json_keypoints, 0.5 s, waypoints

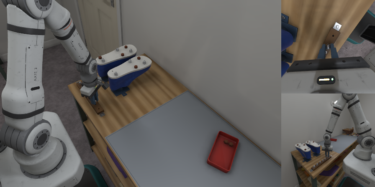R 354 188 45, 0 0 -100, -85 -53 0, 16. Base. Camera 148 -484 810, 40 55 -73, 82 -57 2
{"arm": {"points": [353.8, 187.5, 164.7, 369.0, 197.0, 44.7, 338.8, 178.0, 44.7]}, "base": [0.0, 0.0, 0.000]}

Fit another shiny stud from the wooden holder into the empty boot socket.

{"arm": {"points": [393.7, 201.2, 256.2, 398.3, 209.9, 136.2, 389.5, 191.9, 136.2]}, "base": [0.2, 0.0, 0.000]}
